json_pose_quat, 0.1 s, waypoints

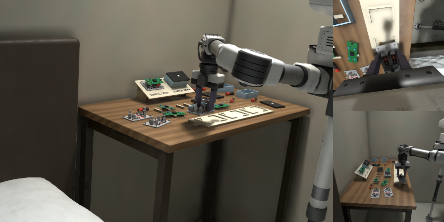R 594 159 76, -1 0 -100, -99 -13 0, 45. Base. Camera -402 1391 480, 67 -70 -27, -70 -71 9
{"arm": {"position": [0.594, 0.159, 0.076], "rotation": [0.000, 0.753, -0.658, -0.003], "gripper": 0.045}, "base": [0.000, 0.000, 0.000]}

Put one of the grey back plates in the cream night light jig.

{"arm": {"position": [0.599, 0.058, 0.076], "rotation": [0.002, 0.755, -0.656, -0.002], "gripper": 0.038}}
